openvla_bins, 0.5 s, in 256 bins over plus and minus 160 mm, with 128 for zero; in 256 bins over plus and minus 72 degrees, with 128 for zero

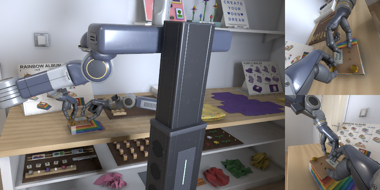R -287 110 1201, -65 75 -7, -73 -60 31, 29, tips 16 25 124, 23 69 125, 6 69 125, -10 40 66, -22 39 60. L -374 110 1206, -7 95 30, -59 20 -78, 11, tips 17 -34 124, 24 -59 125, 5 -61 124, -10 -41 57, -22 -42 51. Base. Camera 556, 6 -95 -30

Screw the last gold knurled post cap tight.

128 128 128 128 128 128 114 128 128 128 128 128 128 128 128 128 128 128 128 128 128 128 128 128 129 122 218 157 0 127 138 132 129 124 130 128 123 130 128 128 128 128 128 128 128 128 128
